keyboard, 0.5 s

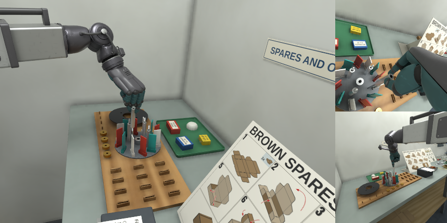R -86 311 646, -2 100 4, 90 4 -43, 0, tips 16 42 122, 15 65 122, 7 33 71, -8 28 65, -16 31 57. Base. Camera 1335, 4 43 90, 100 -9 0

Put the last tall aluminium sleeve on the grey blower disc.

> d1 f4
